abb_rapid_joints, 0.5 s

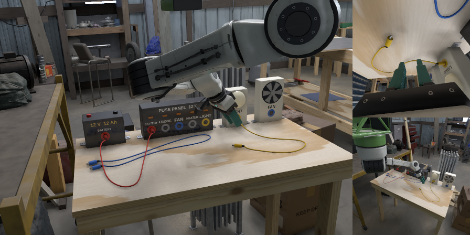R joints -47 71 103 83 -98 -50 50, 854 -119 903, 12 -55 -82, 98 22 0, 28. Torso joints 480. Base. Camera -174 363 1318, 91 -23 -33, -26 -96 -5
MoveAbsJ [-47.1,70.9,102.6,83.0,-98.4,-50.2,49.8], vmax, fine, tool0;
g_MoveTo 28.5;
Set_torso [479.7];
Set_base [0.0,0.0,0.0];

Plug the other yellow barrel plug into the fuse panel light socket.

MoveAbsJ [-47.3,68.5,102.7,75.6,-107.9,-67.9,87.9], vmax, fine, tool0;
